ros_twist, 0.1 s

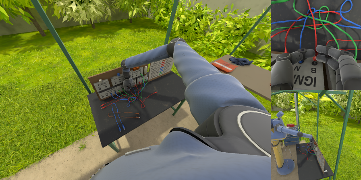R 829 -255 87, 6 -7 -100, -12 99 -8, 1, tips 0 -13 159, 15 9 160, -15 12 161. Base. Head -23 49. Camera 131 -37 910, 60 -26 -76, -40 -92 0

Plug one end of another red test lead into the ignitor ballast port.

twist: {linear: {x: 0.021, y: -0.003, z: 0.008}, angular: {x: 0.00, y: 0.00, z: 0.00}}
gripper: {position: 0.000}
thumb: {thumb_x: 0.000, thumb_y: 0.000, thumb_z: 0.000}
index: {index_x: 0.000, index_y: 0.000, index_z: 0.000}
middle: {middle_x: 0.000, middle_y: 0.000, middle_z: 0.000}
cmd_vel: {linear: {x: 0.000, y: 0.000}, angular: {z: 0.00}}
head: {pan: 0.00, tilt: 0.00}
